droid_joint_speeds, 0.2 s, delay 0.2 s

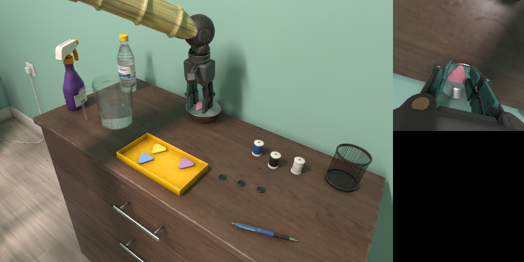R joints 99 -8 -49 49 -123 62 146, 1012 -393 80, 10 -2 -99, -3 100 -2, 42. Torso joints 734. Camera 351 -827 520, 68 46 -57, 59 -81 5

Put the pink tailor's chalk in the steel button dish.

[-0.14, 0.07, -0.03, -0.28, 0.01, -0.01, 0.14, 0.66, 0.000]
